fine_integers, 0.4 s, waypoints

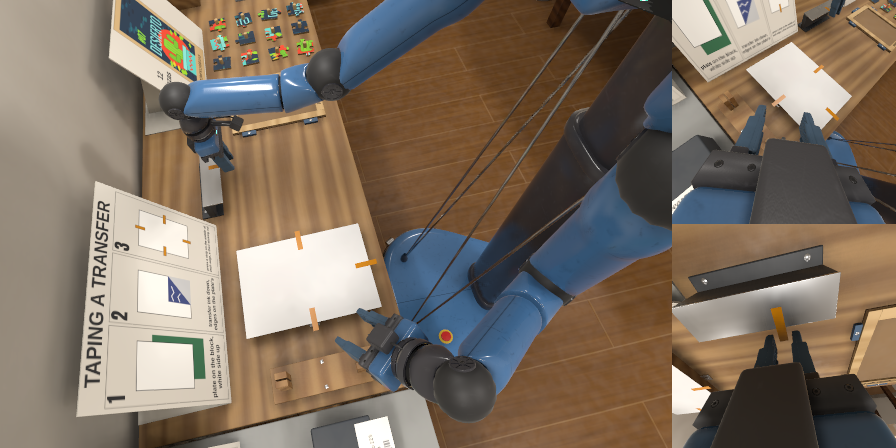R 639 -285 69, -15 0 -99, 3 -100 0, 24. L 407 223 197, 51 -57 -64, -75 -67 0, 50. Base. Camera 427 371 883, -3 -46 -89, -98 18 -6
63940,-28505,6930,-31296,-434,2424,2400,40695,22271,19749,23463,-10521,10992,4990,0,0,0

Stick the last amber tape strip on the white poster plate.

63972,-28427,6752,-31302,-441,2398,1000,40688,22277,19746,23462,-10520,10993,4990,-18,4,1
